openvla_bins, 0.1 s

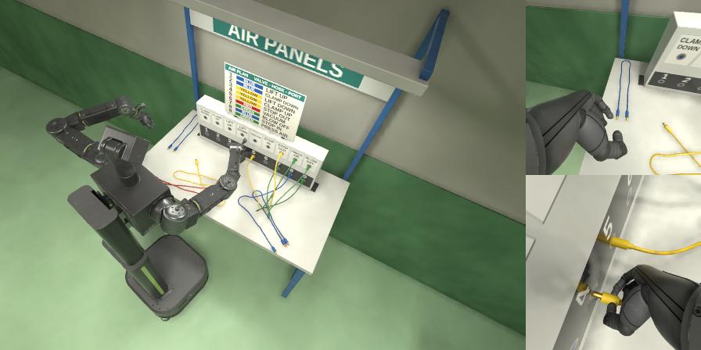R -155 -129 1736, -39 -29 87, 51 72 47, 3, tips 13 27 90, 16 48 91, 6 38 52, -8 37 47, -18 35 42. L -600 -263 1536, 45 74 50, 14 50 -86, 13, tips 14 -21 90, 14 -57 91, 5 -37 62, -8 -33 55, -18 -32 50. Base. Camera 2212, 10 -58 -81

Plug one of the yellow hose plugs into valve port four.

128 128 128 128 128 128 0 128 130 126 128 127 127 128 128 128 128 128 128 128 128 128 128 128 128 128 128 128 42 128 128 128 128 128 128 128 128 128 128 128 128 128 128 128 128 128 128
